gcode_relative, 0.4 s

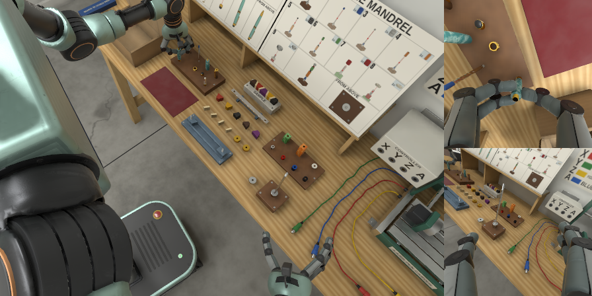R 408 -352 194, 75 55 -36, 66 -65 38, 126, tips 0 -75 146, 12 74 147, -12 74 147. L 506 426 64, 5 3 -100, -96 28 -4, 5, tips 0 12 129, 12 -10 130, -12 -10 130. Base. Camera 170 -336 927, 27 35 -90, 84 -54 4

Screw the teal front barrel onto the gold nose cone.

T2 G91 G1 X0.2 Y0.1 Z0.8 A0.2 B0.0 C-2.5 S0.0
